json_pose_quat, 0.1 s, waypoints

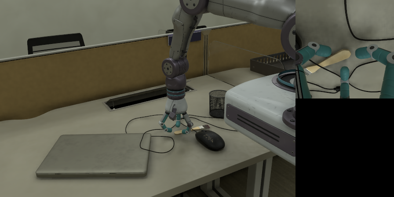R 433 113 14, 0 0 -100, 93 37 0, 39, tips 0 -29 112, 21 12 110, -21 12 110. Camera -323 547 500, 85 -37 -38, -43 -90 -6
{"arm": {"position": [0.433, 0.113, 0.014], "rotation": [0.001, 0.560, 0.828, 0.001], "gripper": 0.039, "thumb": [0.000, -0.029, 0.112], "index": [0.021, 0.012, 0.110], "middle": [-0.021, 0.012, 0.110]}}

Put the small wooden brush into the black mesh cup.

{"arm": {"position": [0.433, 0.113, 0.006], "rotation": [0.003, 0.558, 0.830, 0.001], "gripper": 0.030, "thumb": [0.000, -0.025, 0.110], "index": [0.019, 0.011, 0.110], "middle": [-0.019, 0.011, 0.110]}}
